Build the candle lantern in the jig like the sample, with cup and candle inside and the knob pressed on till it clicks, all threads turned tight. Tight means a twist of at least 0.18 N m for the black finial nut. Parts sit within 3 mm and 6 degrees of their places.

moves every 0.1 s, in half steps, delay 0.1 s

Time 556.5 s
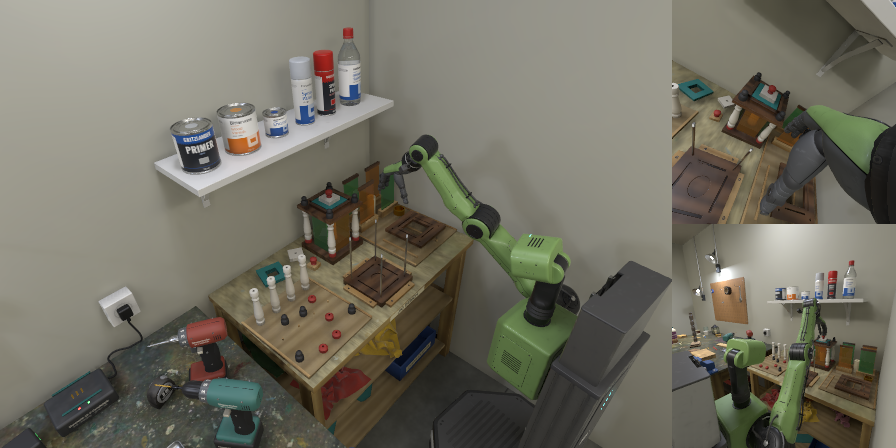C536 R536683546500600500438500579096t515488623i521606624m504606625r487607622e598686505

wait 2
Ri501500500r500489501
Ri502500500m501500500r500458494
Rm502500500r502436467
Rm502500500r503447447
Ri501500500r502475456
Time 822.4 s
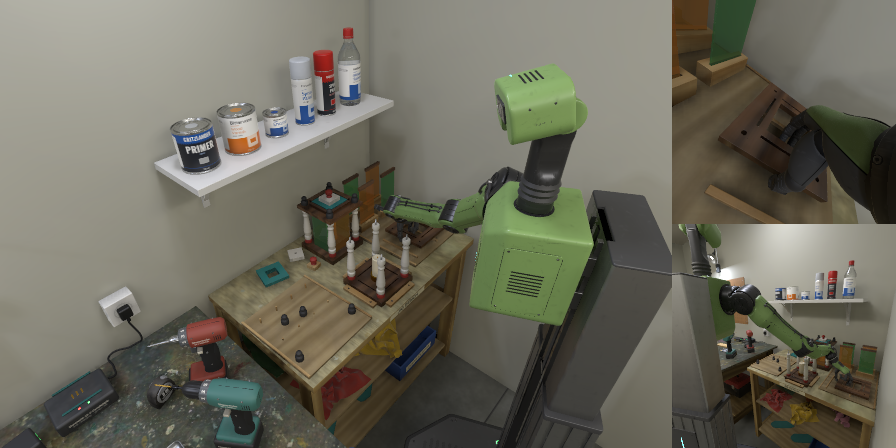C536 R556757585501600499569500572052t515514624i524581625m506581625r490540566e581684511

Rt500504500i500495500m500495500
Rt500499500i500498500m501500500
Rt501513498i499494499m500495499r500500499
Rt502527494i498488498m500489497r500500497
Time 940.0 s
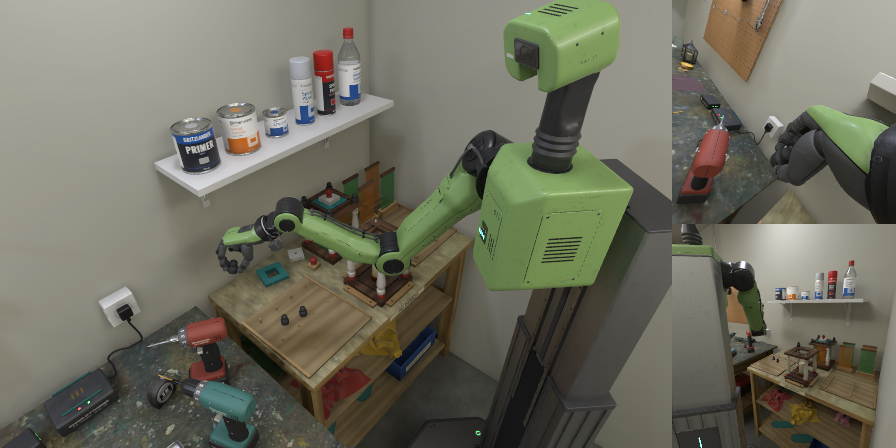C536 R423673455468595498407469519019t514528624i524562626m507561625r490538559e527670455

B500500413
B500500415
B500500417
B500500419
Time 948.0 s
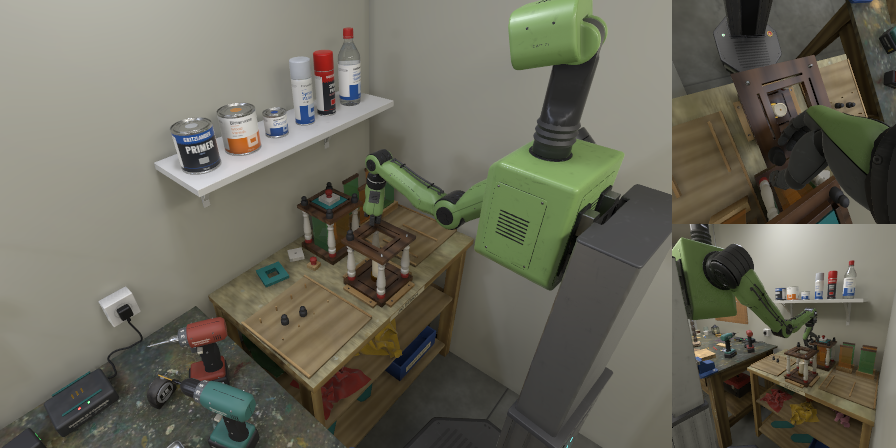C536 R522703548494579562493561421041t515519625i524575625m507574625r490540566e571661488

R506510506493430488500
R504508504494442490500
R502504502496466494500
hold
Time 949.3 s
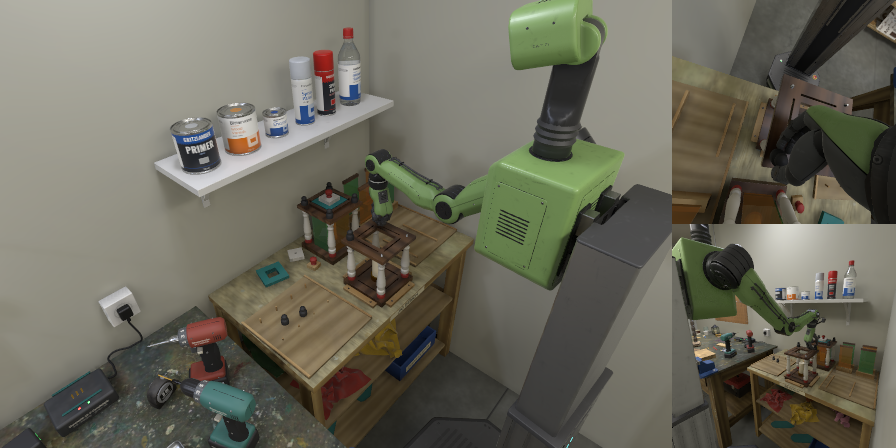C536 R523705549473583550536556426026t515526625i524566626m507567626r490540566e571659490

Ri500494500
Rt500506498i499498499m500496498
Rt501515496i499496498m499493497r500501498
Rt502522494i498493497m499490497r500500497
Rt502519495
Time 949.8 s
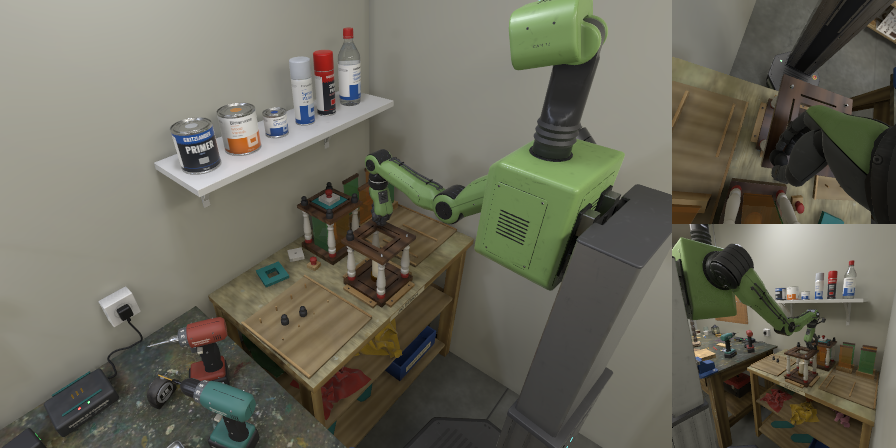C536 R523705549473583550536556426023t515527624i524564625m506566625r490540565e571659490

R498500500500518500500i499492498m500490497r500500497
R494502500500550500500t501520494m500489496r500500497
R490502500500582498500t502522493i499491497
R488500501500604498500m500489495r500500497
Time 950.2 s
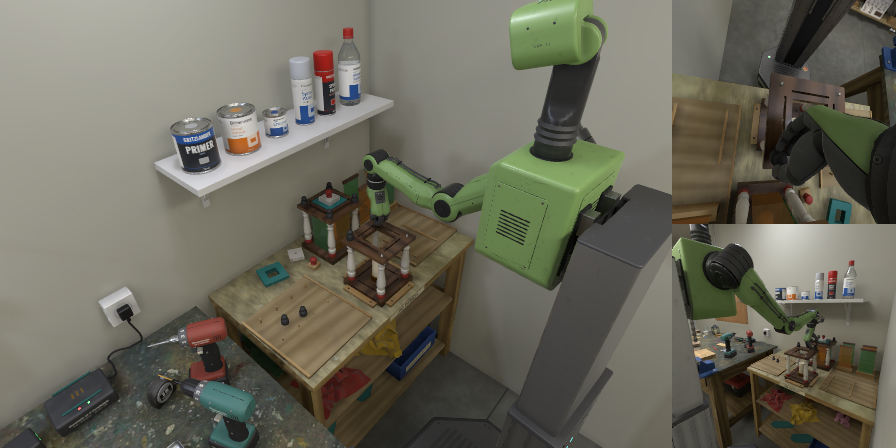C536 R522705548491583555511556418022t515528624i524563625m506566626r490540560e569656491

R486502505502614498500m500488495
R486502507502618498500
R491502510502618498500i499493498r500501498
R493502512502618498500
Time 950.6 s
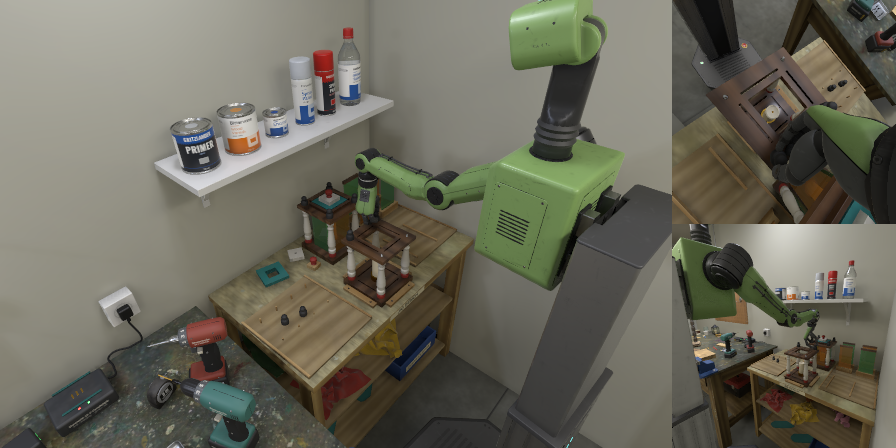C536 R521705549532582547454557432021t515527624i524562625m506566625r490540558e565650494

R497502514502618498500
R499502516502618500500r500501499
R503502516502618500500
R507500516502618500500
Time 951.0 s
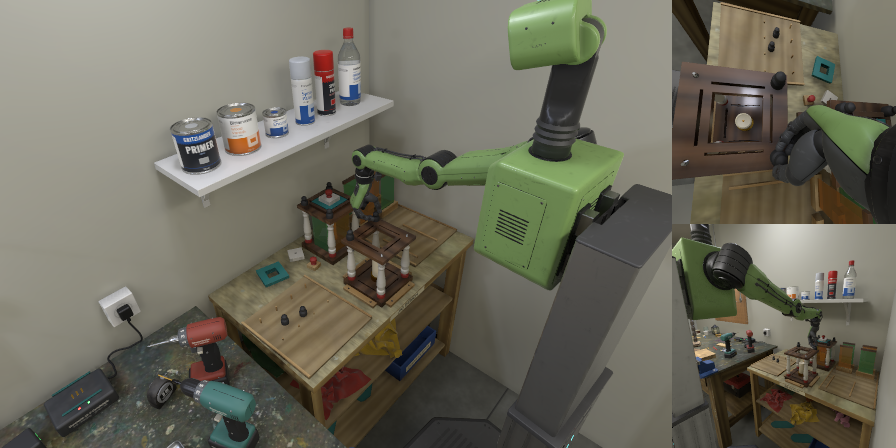C536 R520705550557582508419558490021t514527624i524562625m506566625r490542557e561637501

R511502513500618500500t504522493r499501499
R511502513500618500500
R513502511498618500500
R514502509498618500500
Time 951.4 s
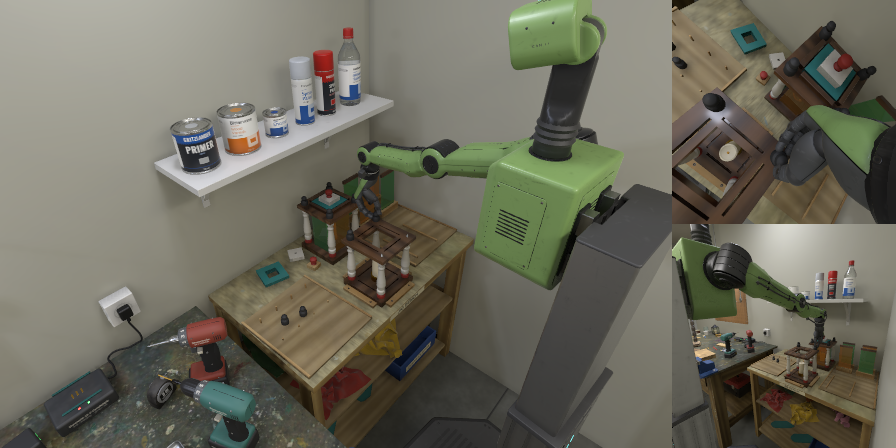C536 R521705551538582458445557561021t514528624i524561625m506566626r489543556e564634505

R516502505500618500500
R518502501500618500500
R518502497498618500500
R516502495498618500500
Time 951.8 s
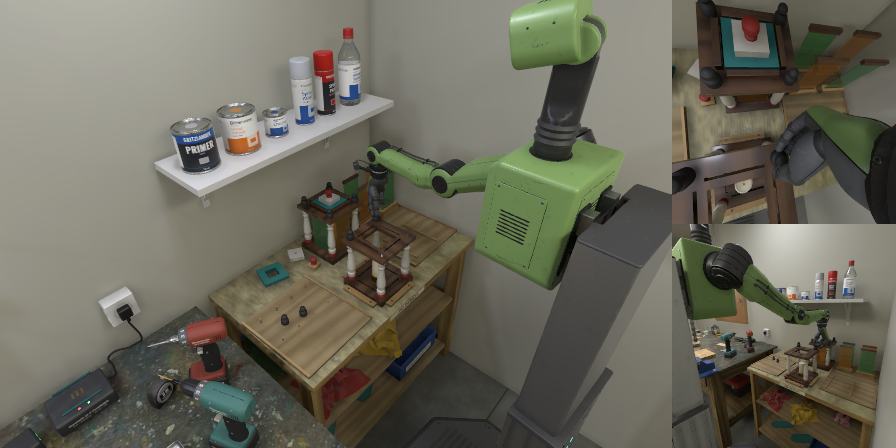C536 R522705551498582443501557582021t514528624i524561625m506566626r489543556e570645502

R514502491498618500500
R511502487496618500500
R509502486496618500500t505522493m499486494
R505502484496618500500
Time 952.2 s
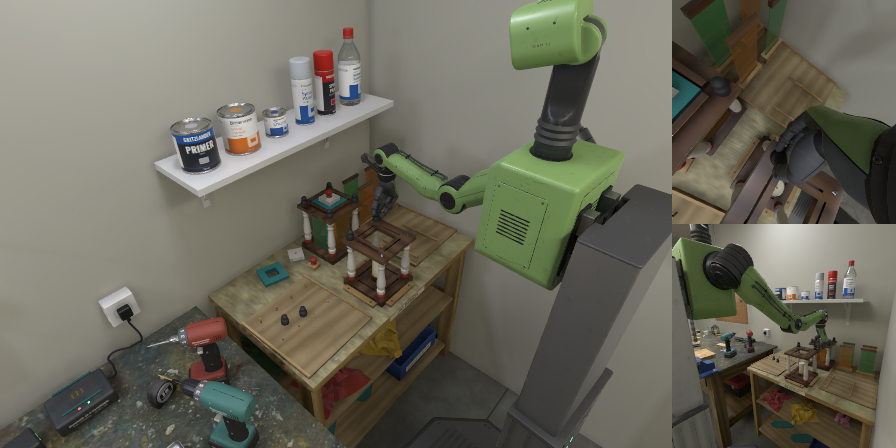C536 R523705551452582468568558546021t515528624i524561625m506566625r489543556e576658496

R501502484496618500500
R497504484496618500500t504521493m500488495
R495504484496610500500t503514496i499497499m500491497r501500501
R491506486496598500500t502508498i499500500m501494498r501500502
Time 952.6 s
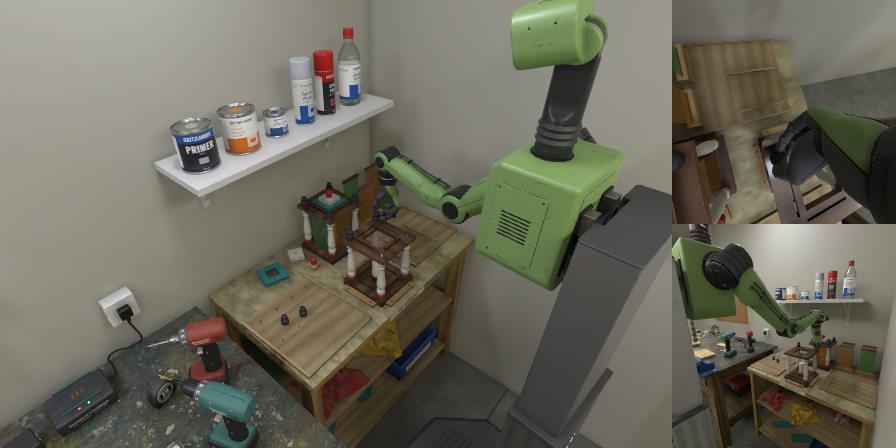C536 R524705550442581508580558487019t515529624i524561624m506565625r489543556e576661493

R492506490498570500500t502506499i499501501m501495499r500499503
R494506496498534500500r500499504
Rr500499503
Ri500499499
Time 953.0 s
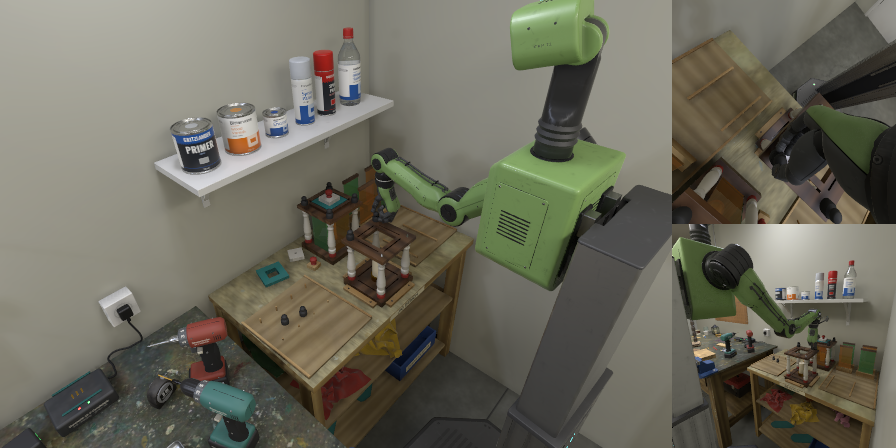C536 R524705549450582530568558455021t515528624i523563625m507565625r490542559e574661491

Rr500499502
Rt501504499i500499500m500498499r500500501
Rt499500500i500500501m499500500r500500499
Rt500498500i500502501m500502500
Rt500497500i500503500m500503500
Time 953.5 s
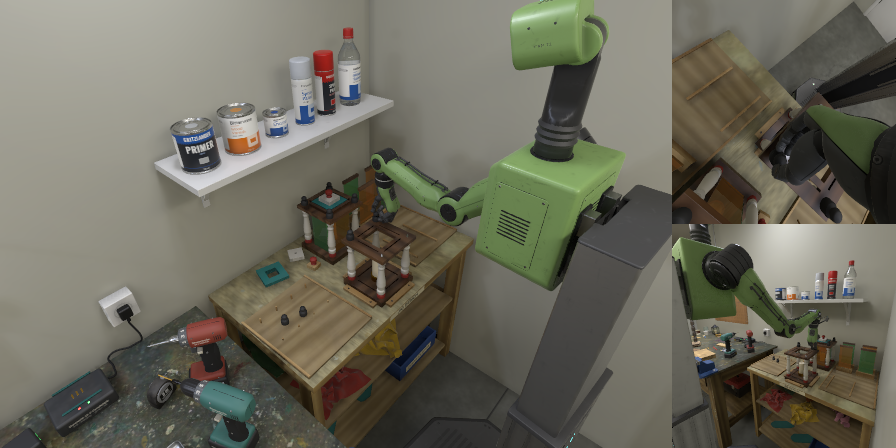C536 R524705549450582530568558455021t515528624i523563626m507565625r490541561e574661491

R496502500t500496500i500504500m501504500
Rt500494500i500509500m500507500r500500502
Rt500496500i500509499r500499504
Ri500507499m500503500r500499505
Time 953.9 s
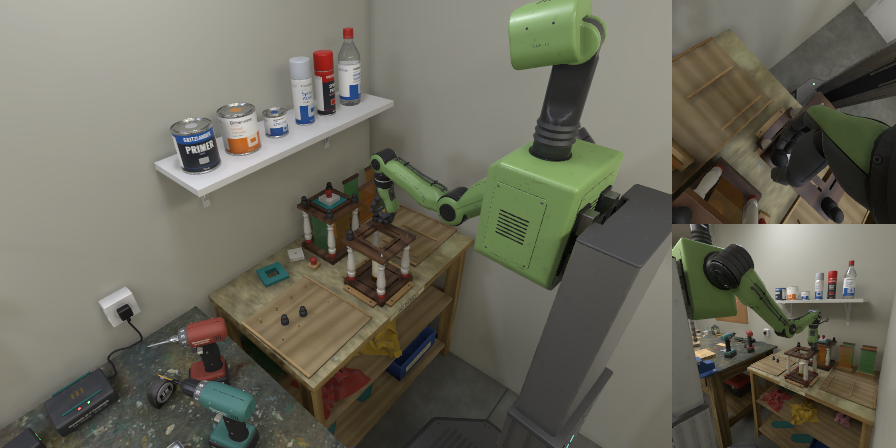C536 R523706549450582529568558455034t515522625i524570626m507571625r490541561e574661491

R500500500i500502500r500499504
Ri500499500
R500500502500482500500
R502500506502450500500i500499500r500500501
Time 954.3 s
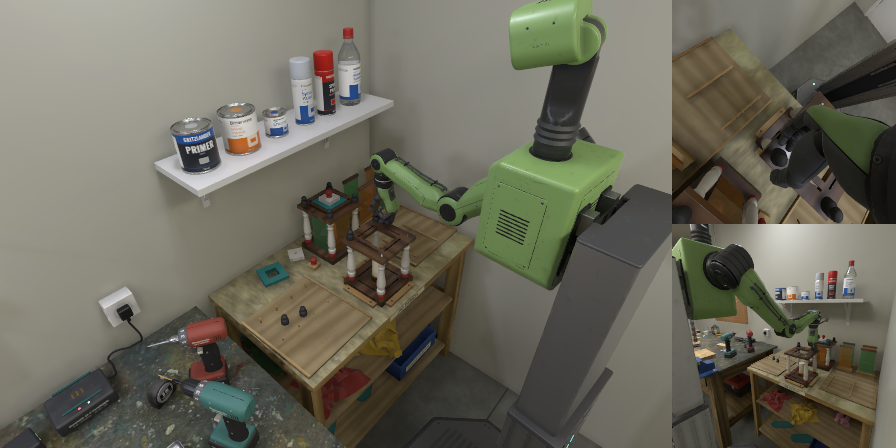C536 R523705549450582529568558455038t515521624i524574625m507573625r490540565e574661491

R504500510502418500500
R505500512502396500500
R499500514502386500500
R497500514502382500500
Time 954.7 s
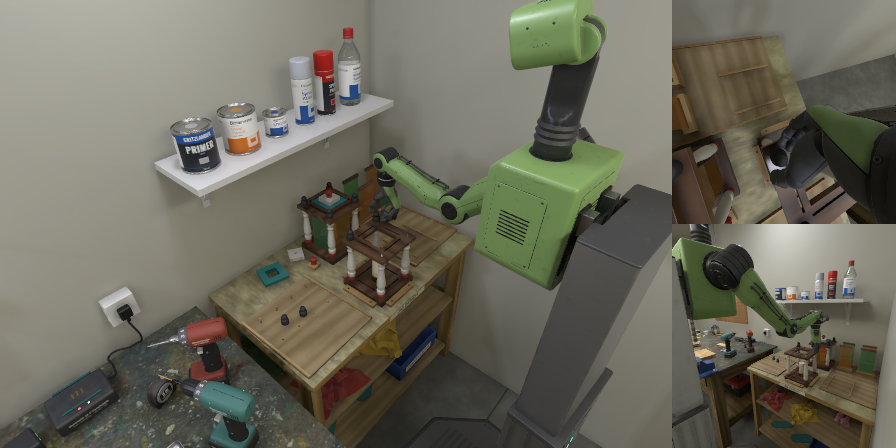C536 R523705550442581501581558496037t515521624i523573625m507573625r490540566e576661493

R493498512502382500500
R490500508502382500500
R488500507502382500500
R488500507500382500500
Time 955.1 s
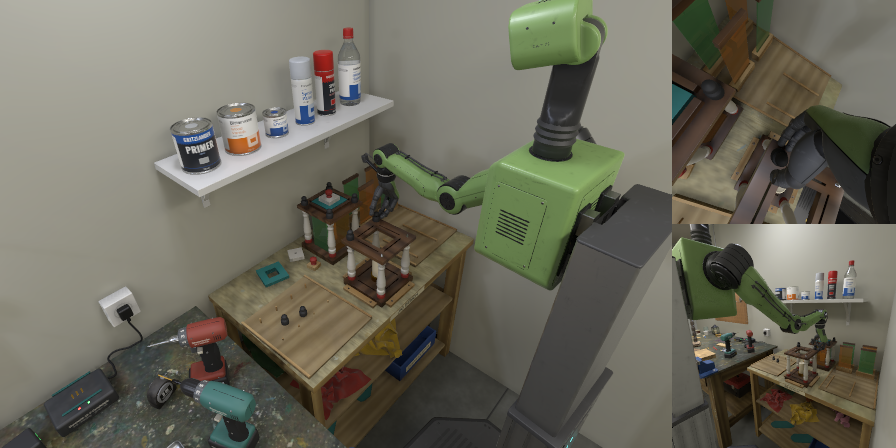C536 R523706551461582458556558560037t515521624i523573625m507573625r490540566e575655498

R488498505500382500500
R486498501500382500500
R486500497500382500500
R488500495502382500500
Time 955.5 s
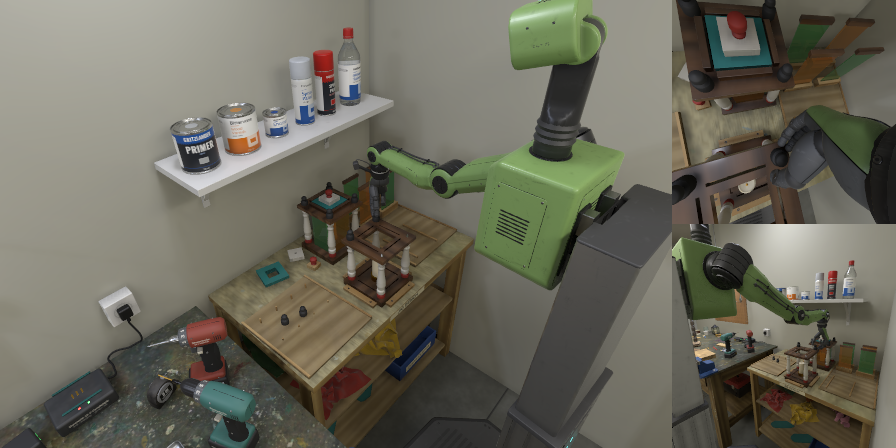C536 R522706551506582443492558581037t515521624i523573625m507573625r490540566e569644503

R490500491502384500500
R491500488502382500500e468442508
R493500488500382500500e476460499
R493500486500382498500e489504485
